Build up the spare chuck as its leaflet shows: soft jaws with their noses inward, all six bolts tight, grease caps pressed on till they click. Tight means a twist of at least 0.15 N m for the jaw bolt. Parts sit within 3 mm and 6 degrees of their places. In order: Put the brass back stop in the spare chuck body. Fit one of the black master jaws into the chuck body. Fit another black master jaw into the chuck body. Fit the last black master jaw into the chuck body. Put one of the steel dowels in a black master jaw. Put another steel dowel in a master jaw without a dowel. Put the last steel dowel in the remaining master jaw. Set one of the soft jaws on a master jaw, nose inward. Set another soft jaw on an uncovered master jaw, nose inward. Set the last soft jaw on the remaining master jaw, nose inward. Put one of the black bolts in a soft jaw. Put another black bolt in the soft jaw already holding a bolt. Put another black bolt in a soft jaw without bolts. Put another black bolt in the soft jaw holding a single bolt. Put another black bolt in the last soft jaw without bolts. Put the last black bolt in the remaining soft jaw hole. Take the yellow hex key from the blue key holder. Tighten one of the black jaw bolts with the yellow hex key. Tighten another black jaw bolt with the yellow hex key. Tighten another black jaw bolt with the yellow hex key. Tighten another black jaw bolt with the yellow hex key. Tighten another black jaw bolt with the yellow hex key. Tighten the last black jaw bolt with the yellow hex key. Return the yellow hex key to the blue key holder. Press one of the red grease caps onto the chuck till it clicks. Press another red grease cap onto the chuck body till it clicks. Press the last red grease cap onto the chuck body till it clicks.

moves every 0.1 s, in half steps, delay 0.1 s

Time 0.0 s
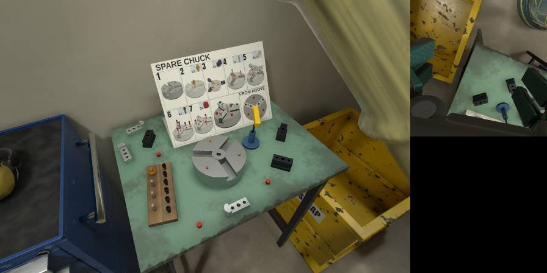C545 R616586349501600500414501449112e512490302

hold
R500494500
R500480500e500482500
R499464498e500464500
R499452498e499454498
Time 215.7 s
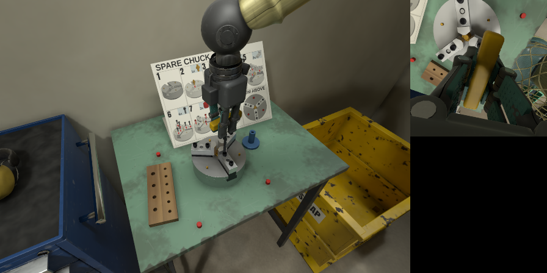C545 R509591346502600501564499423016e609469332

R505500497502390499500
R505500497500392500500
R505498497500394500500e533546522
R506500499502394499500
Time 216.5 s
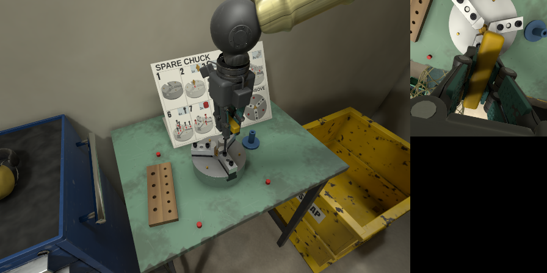C545 R511591346500600501588500548016e623488342

hold
R501502497
R501508497499500498500
R499510498
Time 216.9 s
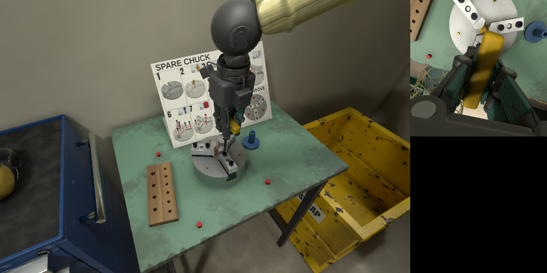C545 R511591345499600501588500548016e623488342

R498510496500508500500
R496506497500544500500
R495502498500582500500e477470489
R493500499500600500500
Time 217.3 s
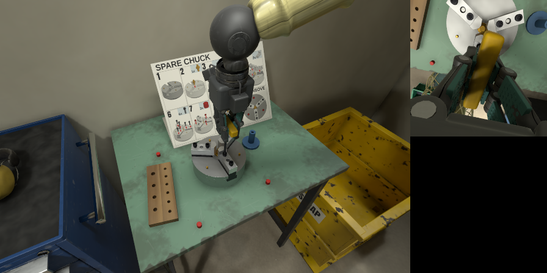C545 R511593345500600501596500528016e621487342

R491500500500606500500
R492500502500608500500e465456477
R492500502501610502500e467458476
R493500503501612502500e465454472
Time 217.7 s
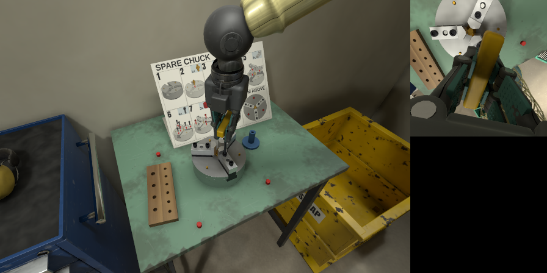C545 R509593345502600501587499450016e614478338

R494500505501612502500
R494500505501614502500
R496500506501614502500e455448459
R497500508501616502500
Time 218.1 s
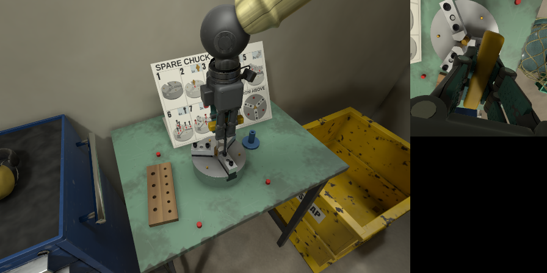C545 R508593346502600500520499402016e605467331

R500500509501618502500e449450453
R501500506501620502500
R503500505501618502500
R504500505502618499500e433448441
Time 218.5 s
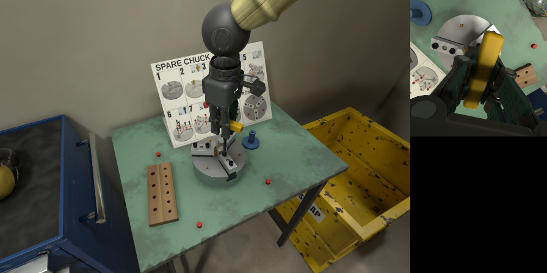C545 R508593348501600498436499423016e595457321

R506500504502618499500
R508500503500618500500
R509502500500618500500
R508502498502618499500e418468433
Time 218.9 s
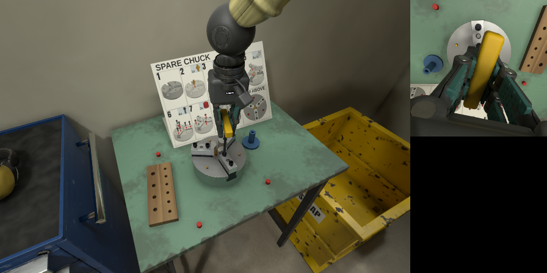C545 R510593349499600498400499502016e581447309

R506502495501616497500
R506502495499616498500
R506502493500618500500
R505502491501618497500e411492431
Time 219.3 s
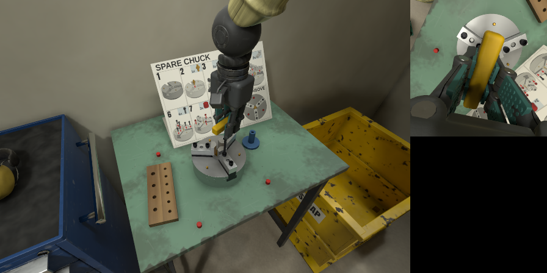C545 R511593348498600498439500579016e564441295

R502502490501618497500e407498433
R501498493499596498500e422502442
R501490497499540498500
R500484500499480498500
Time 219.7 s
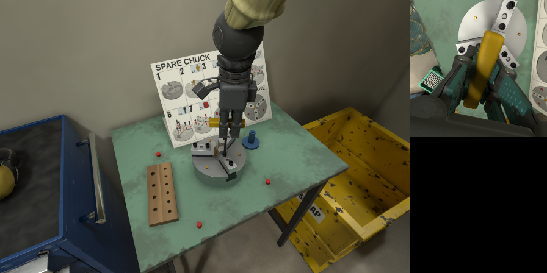C545 R512593347499600500510500600016e547439281

R499486503499428498500
R500496504500396500500
R496500506500384500500e589506569
R494500505500384500500
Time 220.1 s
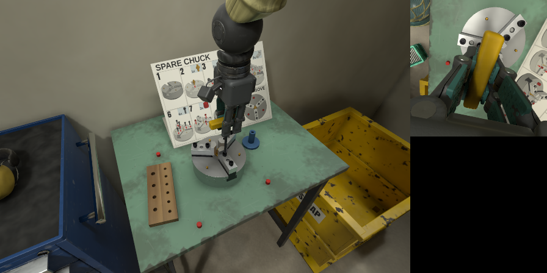C545 R512591347499600499454500589016e556439286

R495498504500386500500
R495500503500386500500e581524568
R492500502500384500500
R491498500500384500500e576536568
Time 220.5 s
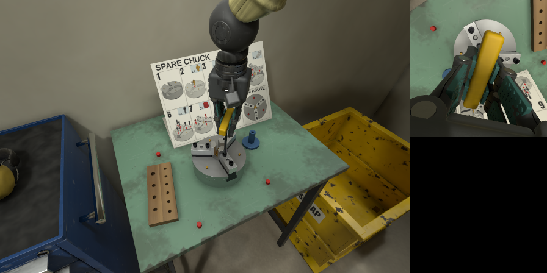C545 R510591348500600498402500521016e574442300

R492498497502386499500e573540565
R492498497502386499500
R493500494500384500500
R495500494500384500500e563552559
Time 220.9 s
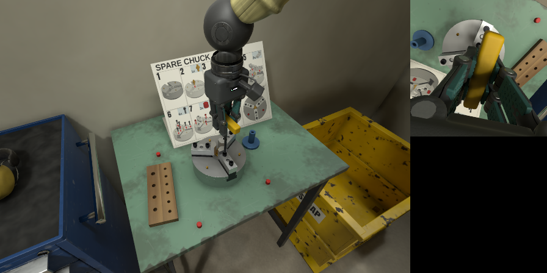C545 R509591348501600499421500438016e590450314

R497500493502384499500e559556556
R497500495502384499500e555556552
R498500492499386498500
R500500491499386498500e547554544
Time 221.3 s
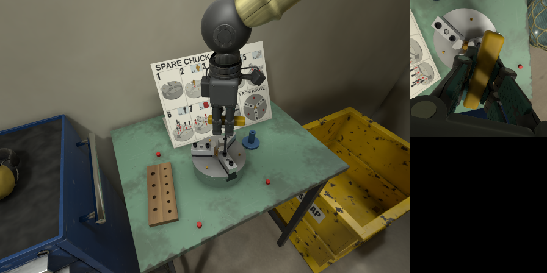C545 R508591347502600500497500400016e603462326

R503500492502384499500e545554541
R504500494502384499500
R505500496500386500500e539552532
R505500496500390500500
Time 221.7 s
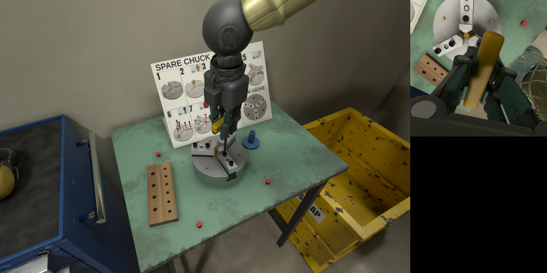C545 R509591345502600501575499434016e612473335

R507500497500392500500e534548526
R505498497502394499500e532546525
R506500499502394499500
R505500502502396499500e526542519
